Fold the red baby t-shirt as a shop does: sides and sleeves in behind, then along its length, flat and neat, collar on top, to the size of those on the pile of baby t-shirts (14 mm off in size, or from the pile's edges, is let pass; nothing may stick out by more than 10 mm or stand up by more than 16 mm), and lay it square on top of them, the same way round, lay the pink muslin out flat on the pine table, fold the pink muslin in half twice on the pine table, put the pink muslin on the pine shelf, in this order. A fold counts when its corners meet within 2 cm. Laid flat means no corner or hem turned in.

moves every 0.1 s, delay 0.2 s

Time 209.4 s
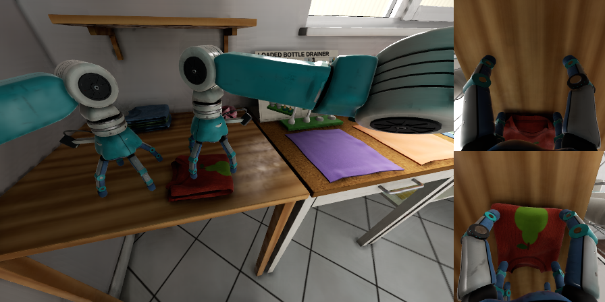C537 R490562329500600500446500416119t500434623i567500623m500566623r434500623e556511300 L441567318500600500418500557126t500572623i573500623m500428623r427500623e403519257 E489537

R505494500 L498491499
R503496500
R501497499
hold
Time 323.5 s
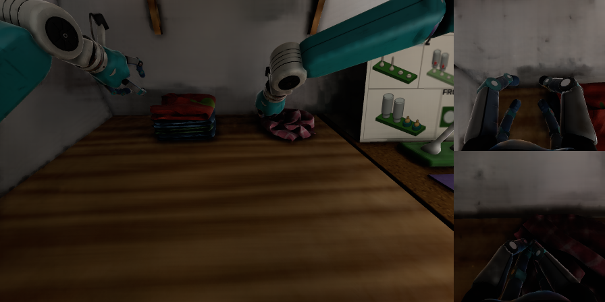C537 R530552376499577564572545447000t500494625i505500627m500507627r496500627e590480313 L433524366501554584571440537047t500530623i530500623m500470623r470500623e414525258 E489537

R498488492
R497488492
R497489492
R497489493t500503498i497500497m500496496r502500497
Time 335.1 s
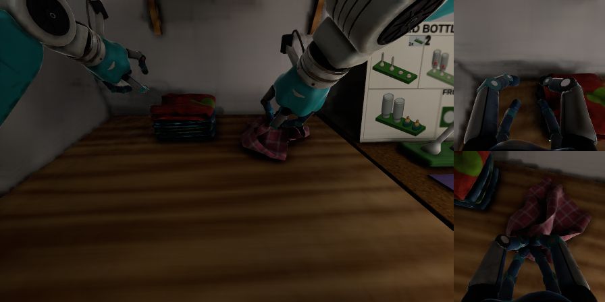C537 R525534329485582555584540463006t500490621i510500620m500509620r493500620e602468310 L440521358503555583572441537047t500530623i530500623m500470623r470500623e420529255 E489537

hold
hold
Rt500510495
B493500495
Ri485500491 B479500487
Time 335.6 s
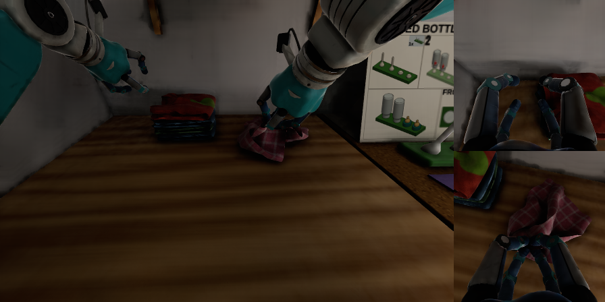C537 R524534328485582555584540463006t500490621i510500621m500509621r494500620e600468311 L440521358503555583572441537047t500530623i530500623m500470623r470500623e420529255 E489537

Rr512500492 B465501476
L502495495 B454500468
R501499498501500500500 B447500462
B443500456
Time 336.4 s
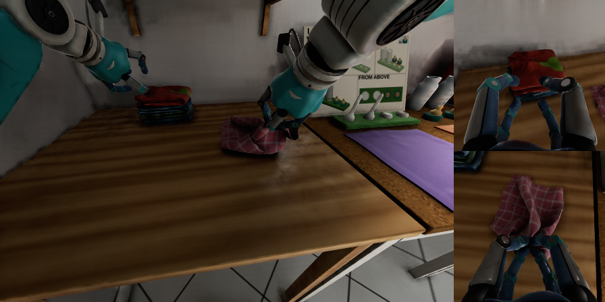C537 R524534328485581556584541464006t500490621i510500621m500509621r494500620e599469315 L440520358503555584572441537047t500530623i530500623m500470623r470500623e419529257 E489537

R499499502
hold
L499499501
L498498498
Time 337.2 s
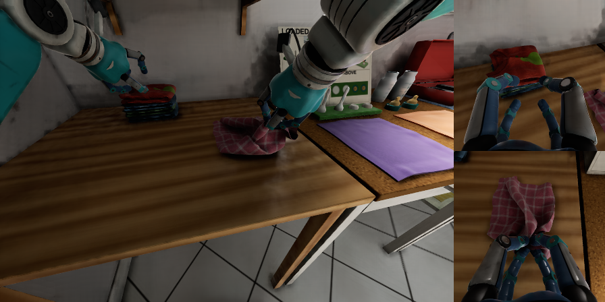C537 R524534329485582556584541464006t500490621i509500621m500509621r494500620e600468311 L439520358503555583572441537047t500530623i530500623m500470623r470500623e420529255 E489537

hold
B500500500
hold
hold
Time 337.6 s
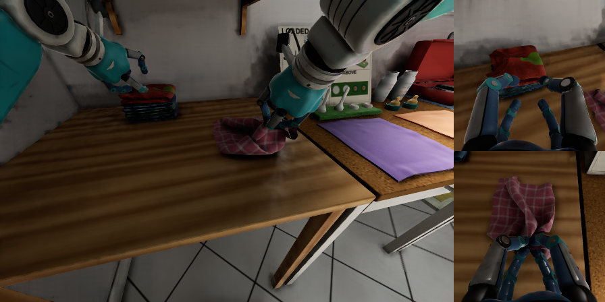C537 R524534329485582556584541464006t500490621i509500621m500509621r494500620e600468311 L440520358503555583572441537047t500530623i530500623m500470623r470500623e420529255 E489537

L504498495500504500500t500506500i506500500m500494500r494500500
L508499491500509500500
L513499487500513500500
L517499484500516500500
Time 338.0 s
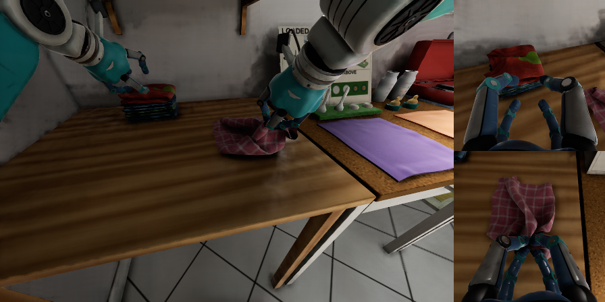C537 R524534328485582556584540464006t500490621i510500621m500509621r494500620e600469311 L441521357506555583573441534052t500533623i533500623m500467623r467500623e419529254 E489537

L519500483499518501500
L520500483499518501500
L521500483499518500500
L522502484499518500500e490499497
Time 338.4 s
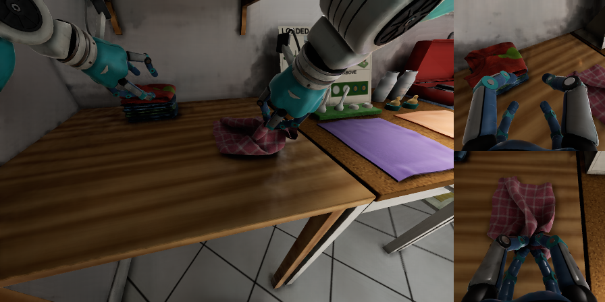C537 R524534328485582556584540464006t500490621i509500621m500509621r494500620e600469311 L449521350525556579580442516059t500536623i536500623m500464623r464500623e416531251 E489537

L523502484499518500500e491498498
L524502485500517500500e494498499
L525503485500517499500e497499500
L525504485500518499500e499500501
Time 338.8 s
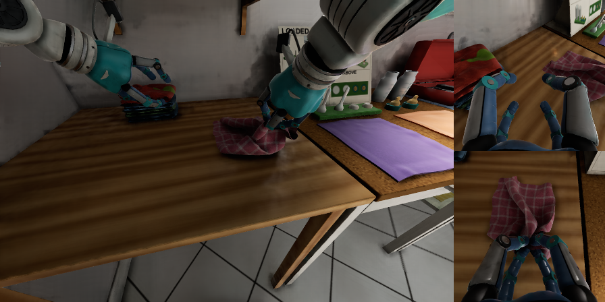C537 R524534329485582556584541464006t500490621i509500621m500509621r494500620e600469311 L459523343544557569582442496059t500536623i536500623m500464623r464500623e412530250 E489537

L526506485500518499500
L528508486500518499500
L530510486500518499500
L530511487501518499500
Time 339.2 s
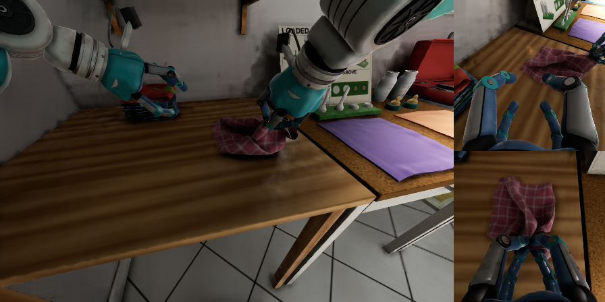C537 R524534328485582556584540464006t500490621i509500621m500509621r494500620e600468311 L470526337561556556577441475059t500536623i536500623m500464623r464500623e412530250 E489537

L532513487501518499500
L532514487501517499500
L531514488500516499500
L529514489500515500500
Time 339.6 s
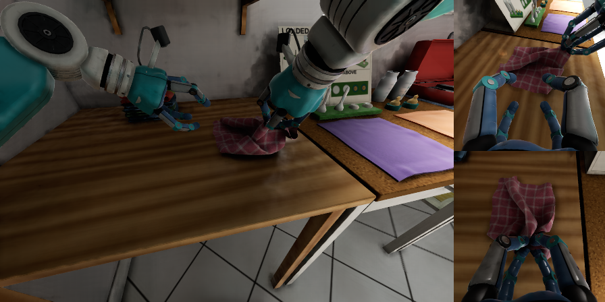C537 R524534328485582556584540464006t500490621i510500621m500509621r494500620e600468311 L484532332574555538567441455059t500536623i536500623m500464623r464500623e415530251 E489537

L523511492500512500500
L517507494501509500500
L508502497
L503500498500501500500
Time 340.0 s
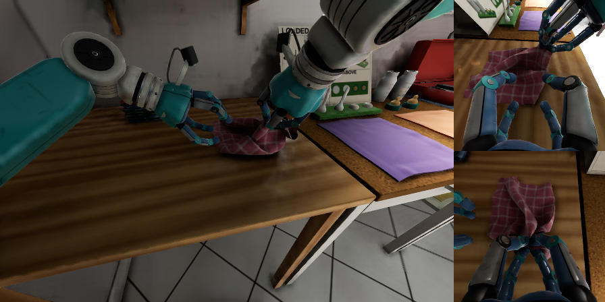C537 R524534328485582556584541464006t500490621i509500621m500509621r494500620e600468311 L495538328581555522556440443059t500536623i536500623m500464623r464500623e420530254 E489537

hold
hold
R499491503501498500500 L492494498500499498500
R498482507502496501500 L484489497501497497500
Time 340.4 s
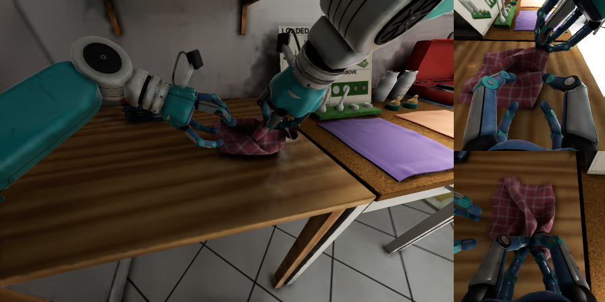C537 R524534328485582556584541464006t500490621i509500621m500509621r494500620e600468311 L497538327581555521555441441059t500536623i536500623m500464623r464500623e421529254 E489537

R496473511504494502500 L477485496502496496500
R495467513504492502500 L473483495502495495500
R495464513504492502500 L472482495501494495500
R495463512505492502500 L474482495501494495500
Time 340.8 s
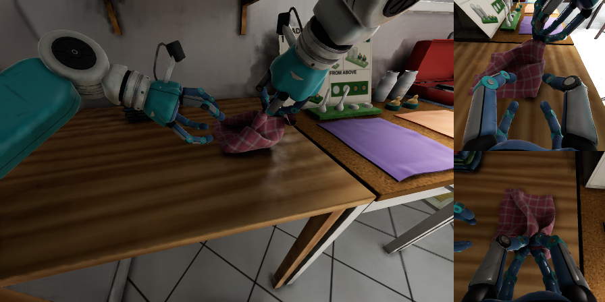C537 R522526332479579557585543471006t500490621i510500621m500509621r494500620e602464310 L490534326583550525555439442059t500536623i536500623m500464623r464500623e417531251 E489537

R495464509505492502500 L480484497502495494500
R495464507505493502500 L484485498502495494500
R495464504505494503500 L486485498502496495500
R495463503506495504500 L486486498502496496500
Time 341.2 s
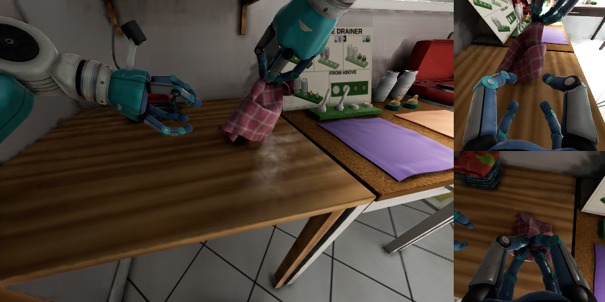C537 R520511337470575559587547484006t500490621i510500621m500509621r494500620e606455307 L480528325584543533554436445059t500536623i536500623m500464623r464500623e412533245 E489537

R495462503506496504500 L488487499502496497500
R494462503506496504500 L489487499502497496500
R494463502506496503500 L490487499502497496500
R494462502506496503500 L491487499502497496500
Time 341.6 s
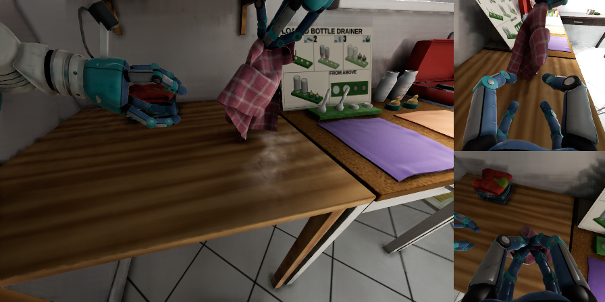C537 R517495339462568563585553495006t500490621i510500621m500509621r494500620e609448304 L474522324584537539554434447059t500536623i536500623m500464623r464500623e409534242 E489537

R493462501506496504500 L491488499502496496500
R493462500506496504500 L493489499502496496500
R494465499506496503500 L495491500502497497500
R494467499505496503500 L497491501502498497500
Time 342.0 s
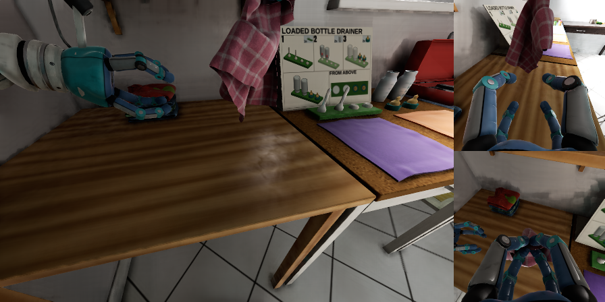C537 R514480340455560566582557504006t500490621i510500621m500509621r494500620e610442302 L470518324584531545552433448059t500536623i536500623m500464623r464500623e408535239 E489537

R495473500504497503500 L498493500501498498500
R497481499503498502500i484500491 L499495500501498498500
R498489499 L500497500
hold
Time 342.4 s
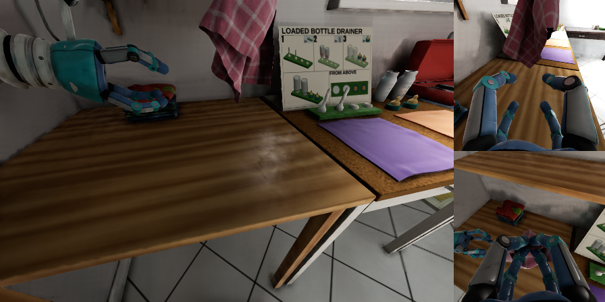C537 R512467340449553567579560512006t500490621i510500621m500509621r494500620e611438299 L468515325583527548552432448059t500536623i536500623m500464623r464500623e409536238 E489537

hold
hold
hold
hold
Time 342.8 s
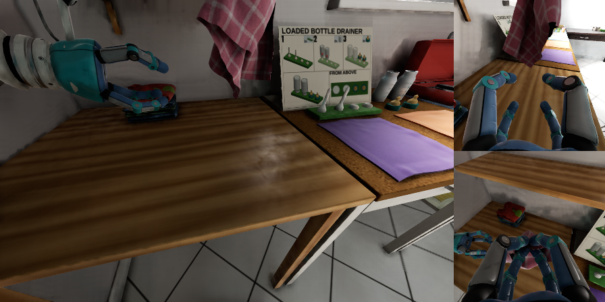C537 R511466339448553568579560513006t500490621i510500621m500509621r494500620e611438299 L469515325583526549551432448059t500536623i536500623m500464623r464500623e409536238 E489537

R500499498
hold
hold
hold
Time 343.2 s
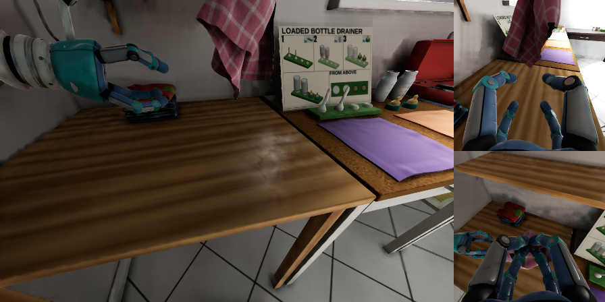C537 R511466339448553567579560513006t500490621i510500621m500509621r494500620e611438299 L469515325583526549551432448059t500536623i536500623m500464623r464500623e409536238 E489537

hold
hold
hold
hold
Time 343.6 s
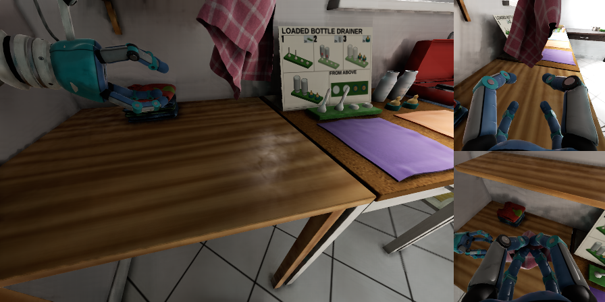C537 R511466339448553567579560513006t500490621i510500621m500509621r494500620e611438299 L469515325583526549551432448059t500536623i536500623m500464623r464500623e409536238 E489537

hold
hold
hold
hold
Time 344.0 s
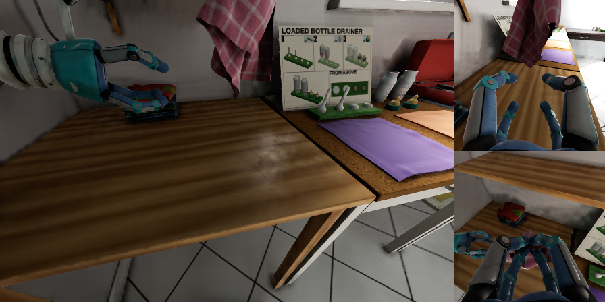C537 R511466339448553567579560513006t500490621i510500621m500509621r494500620e611438299 L469515325583526549551432448059t500536623i536500623m500464623r464500623e409536238 E489537

hold
hold
hold
R500495499500503500500 L503497500501500498500
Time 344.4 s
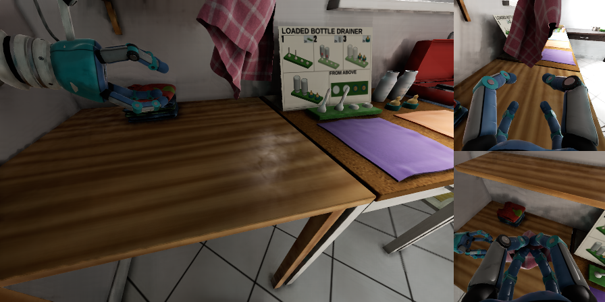C537 R511466339448553568579560513006t500490621i510500621m500509621r494500620e611438299 L469515325583526549551432448059t500536623i536500623m500464623r464500623e409536238 E489537

R500492499500506500500 L506497501502499496500
R499488498501509500500 L508497501504498494500
R499486498501511500500 L510497502505498493500
R498485498501512500500 L511496502505498493500
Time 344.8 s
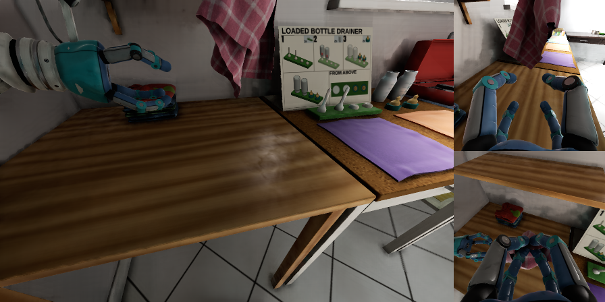C537 R511464339452553570579560508006t500490621i510500621m500509621r494500620e610437300 L470514325584521550549431447059t500536623i536500623m500464623r464500623e411537237 E489537

R498485499501512500500 L511496502505498493500
R498485498501512500500t500510494 L512497502505498492500
R499486498501512500500 L512497502505498492500
R499486498501512500500 L511496503505498492500
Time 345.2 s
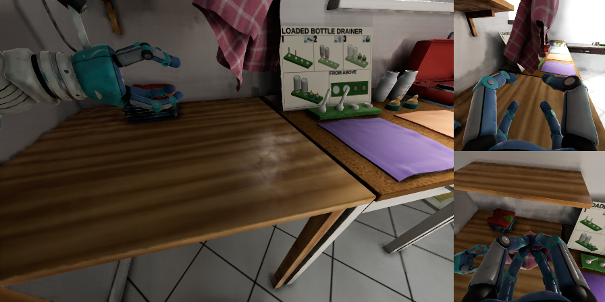C537 R511459339465552578580560495006t500490621i510500621m500509621r494500620e603432302 L475513327584508554543430443059t500536623i536500623m500464623r464500623e417540235 E489537

R499485498501512500500 L511496503506498492500
R498485499501512500500 L511497502506498492500
R498485499501512500500 L512497502505498492500
R498485499501512500500 L512496503505497492500
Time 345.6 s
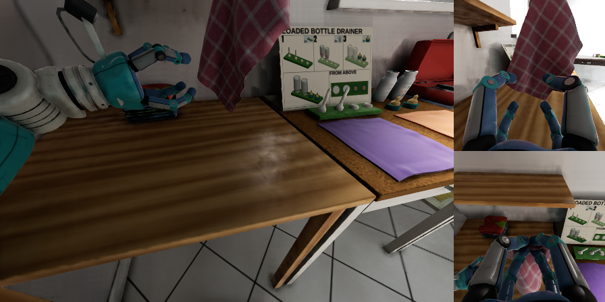C537 R511453338479551583577561482006t500490621i510500621m500509621r494500620e594427303 L479512328583494556537430439059t500536623i536500623m500464623r464500623e424542233 E489537

R499486498500512500500 L511496503505497493500
R499486498500512500500 L511497502505498493500
R498485499501512500500e480486496 L511496502505498492500
R498486499501512500500e481483493 L511496502505498492500
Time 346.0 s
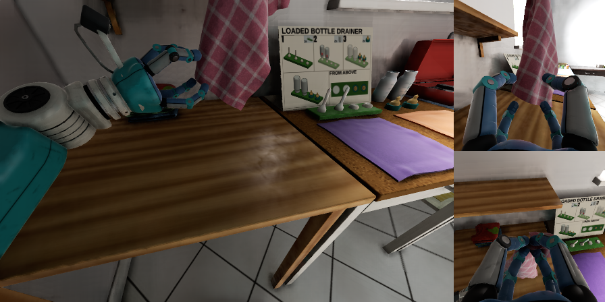C537 R510448338494551586573561469006t500490621i510500621m500509621r494500620e586423303 L484511330579481558531431435059t500536623i536500623m500464623r464500623e432544231 E489537

R498487498501511500500e483482490 L510497502505498493500
R499490498501508500500e487485491 L508498501503499495500
R500492499500505500500e492489493 L505497501502499497500
R500494499500503500500e496494496 L503497500
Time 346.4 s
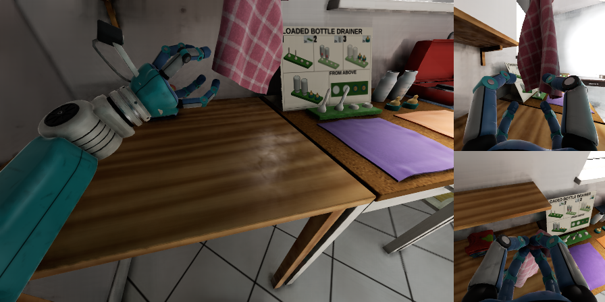C537 R510443338508550586567561458006t500490621i510500621m500509621r494500620e578416300 L489510331575468558526433430059t500536623i536500623m500464623r464500623e441543230 E489537

Re498498498
hold
hold
hold
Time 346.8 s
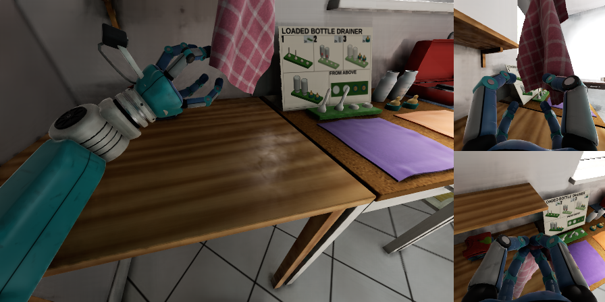C537 R510442338512550586565561455006t500490621i510500621m500509621r494500620e576413298 L489510331574466559525433430059t500536623i536500623m500464623r464500623e444543230 E489537

hold
hold
hold
hold
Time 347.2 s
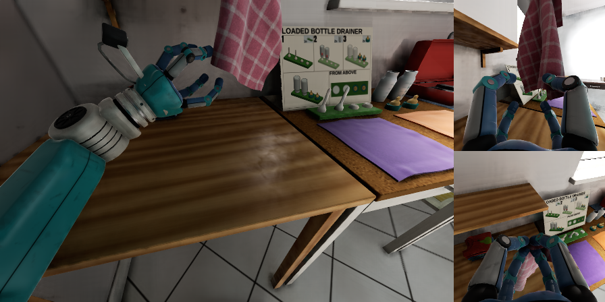C537 R510442338512550586565561455006t500490621i510500621m500509621r494500620e576413298 L489509331574466558525433430059t500536623i536500623m500464623r464500623e444543230 E489537

hold
hold
hold
hold
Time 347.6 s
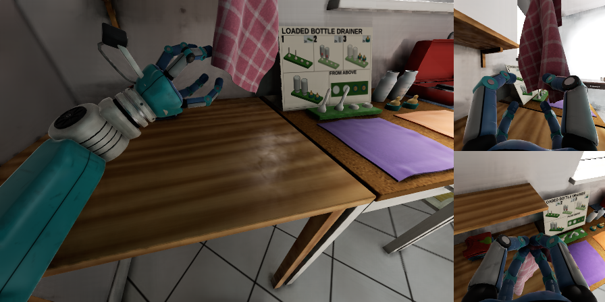C537 R510442338512550586565561455006t500490621i510500621m500509621r494500620e576413298 L489509331574466558525433430059t500536623i536500623m500464623r464500623e444543230 E489537

hold
hold
hold
hold
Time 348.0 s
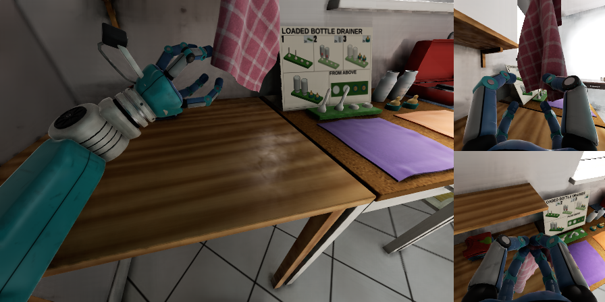C537 R510442338512550586565561455006t500490621i510500621m500509621r494500620e576413298 L489509331574466558525433430059t500536623i536500623m500464623r464500623e444543230 E489537

hold
hold
hold
hold
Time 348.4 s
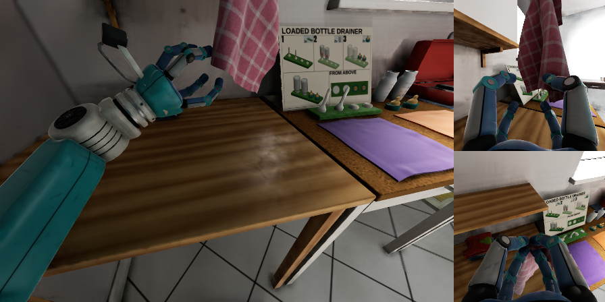C537 R510442338512550586565561455006t500490621i510500621m500509621r494500620e576413298 L489509331574466558525433430059t500536623i536500623m500464623r464500623e444543230 E489537

hold
hold
hold
hold
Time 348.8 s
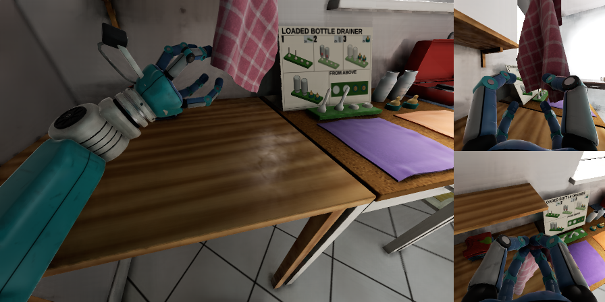C537 R510442338512550586565561455006t500490621i510500621m500509621r494500620e576413298 L489509331574466558525433430059t500536623i536500623m500464623r464500623e444543230 E489537

hold
hold
hold
hold
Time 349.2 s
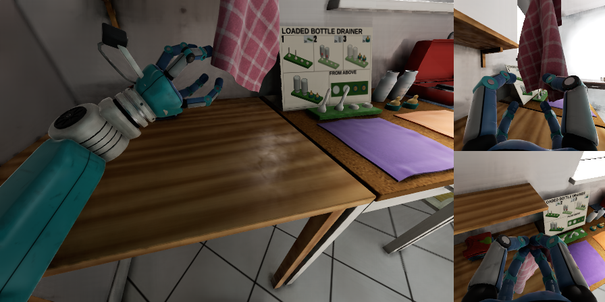C537 R510442338512550586565561455006t500490621i510500621m500509621r494500620e576413298 L489509331574466558525433430059t500536623i536500623m500464623r464500623e444543230 E489537

hold
hold
hold
hold
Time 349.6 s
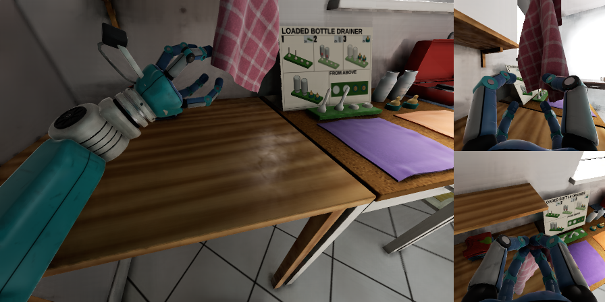C537 R510442338512550586565561455006t500490621i510500621m500509621r494500620e576413298 L489509331574466558525433430059t500536623i536500623m500464623r464500623e444543230 E489537

hold
hold
Le495500501
Le481500503
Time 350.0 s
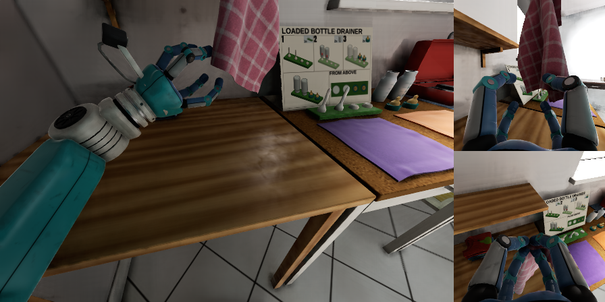C537 R510442338512550586565561455006t500490621i510500621m500509621r494500620e576413298 L489509331574466558525433430059t500536623i536500623m500464623r464500623e444543230 E489537

Le469500506
Le466498508
L500498500e467496509
Le470495509
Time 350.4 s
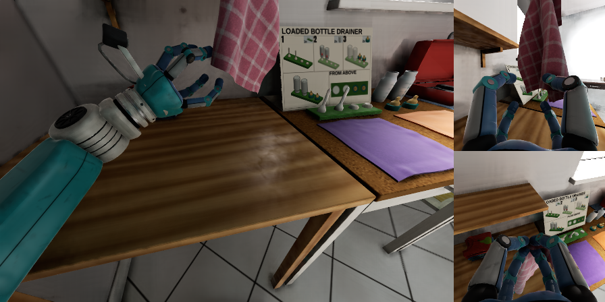C537 R510442338512550586565561455006t500490621i510500621m500509621r494500620e576413298 L490510331574466558525433430059t500536623i536500623m500464623r464500623e436543231 E489537

Le473494509
Le475493509
R500495499 L499498499e482493507
R500490499501500500500e500494495 L497498498501501499500e492497503
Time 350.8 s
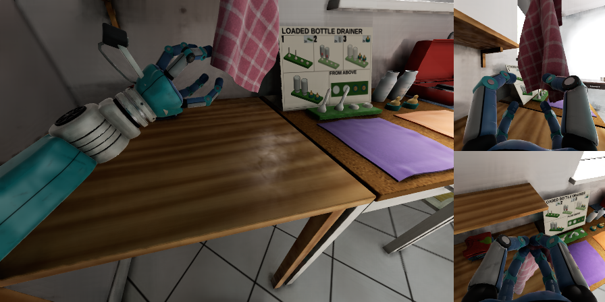C537 R510442338512550586565561455006t500490621i510500621m500509621r494500620e576413298 L490510331574466558525433430059t500536623i536500623m500464623r464500623e423541235 E489537

R500484499502500500500e501488490 L496497498502502498500
R501479499502500499500e501486488 L495497498502502498500
R500475499503500499500e500489490 L496497497502503498500
R500475499503500500500e500492492 L497497498502503497500
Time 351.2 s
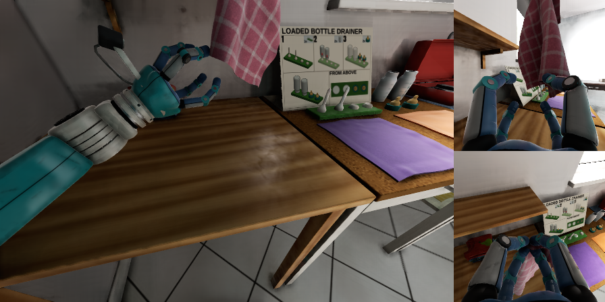C537 R510438338512548587565562457006t500490621i510500621m500509621r494500620e576411296 L488509331574464557523434428059t500536623i536500623m500464623r464500623e419540236 E489537

R500477499503500500500 L499496498502503497500
R500478499503500499500 L501495498502504496500
R500479499503500499500 L503495498503505495500
R500479499503500500500 L507493498504506493500
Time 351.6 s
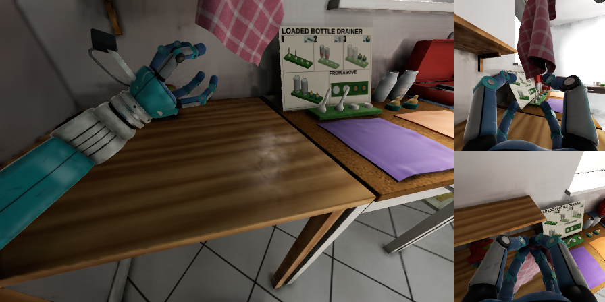C537 R510428338512545589566563459005t500490621i510500621m500509621r494500620e576407292 L487509330575459552517435426059t500536623i536500623m500464623r464500623e421540236 E489537

R500480499503500500500 L513491498505506491500
R500482499503500500500 L518490498505506491500
R500483499503500500500 L521489498505506491500
R500485499503500499500 L523489498504506492500
